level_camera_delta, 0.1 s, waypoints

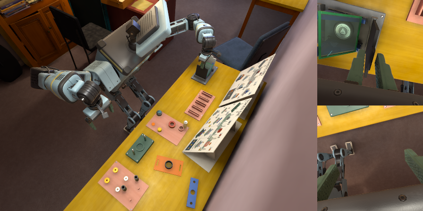R -283 778 453, 0 100 0, -58 0 -81, 110. L 312 958 998, 1 100 1, -58 1 -82, 19. Base. Camera 1112, -1 83 56, 100 1 0

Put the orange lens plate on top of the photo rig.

R500501500 L494464491500500500500 B500500500
